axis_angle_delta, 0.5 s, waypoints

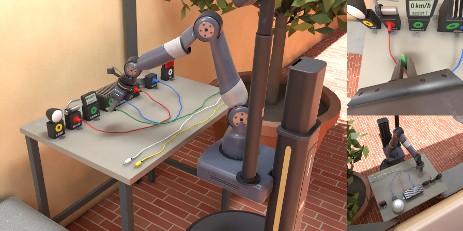R 559 214 107, 45 17 -88, 37 -93 1, 13. Base. Camera -562 1315 886, 52 -72 -46, -81 -59 1

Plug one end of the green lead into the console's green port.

position: 9.0 -2.2 -0.9; rotation: 0.02 0.00 -1.00 20.9; gripper: 0.0
base: 0.0 0.0 0.0
